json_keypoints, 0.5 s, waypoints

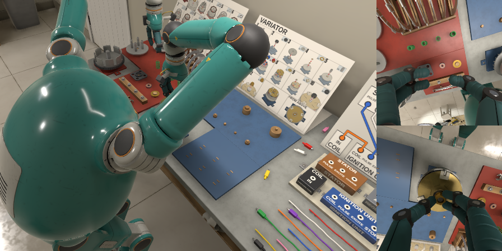R 337 -5 992, 2 2 -100, -32 95 1, 10, tips 0 -14 146, 12 14 147, -12 13 147. L 418 244 1029, 0 0 -100, -31 -95 0, 32, tips 0 25 130, 12 -24 131, -12 -24 131. Base. Camera -118 -645 1644, 44 55 -71, 80 -60 4
{"right": {"points": [334.3, -6.9, 1112.2, 341.4, -18.9, 992.1, 331.8, 9.4, 992.4], "thumb": [0.0, -13.8, 145.8], "index": [11.5, 13.8, 146.8], "middle": [-11.5, 12.6, 146.7]}, "left": {"points": [417.8, 244.2, 1149.4, 409.8, 219.2, 1029.5, 426.0, 268.3, 1029.3], "thumb": [0.0, 24.9, 129.7], "index": [11.5, -23.6, 130.6], "middle": [-11.5, -24.1, 130.6]}, "base": [0.0, 0.0, 0.000]}

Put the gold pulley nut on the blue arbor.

{"right": {"points": [335.4, -4.4, 1112.1, 342.8, -19.8, 992.2, 328.5, 10.5, 992.1], "thumb": [0.0, -15.9, 145.8], "index": [11.5, 16.3, 146.7], "middle": [-11.5, 15.6, 146.7]}, "left": {"points": [417.4, 244.2, 1149.5, 409.5, 219.2, 1029.6, 425.7, 268.4, 1029.5], "thumb": [0.0, 25.3, 129.8], "index": [11.5, -23.7, 130.6], "middle": [-11.5, -23.6, 130.5]}, "base": [-0.1, 0.1, 0.000]}
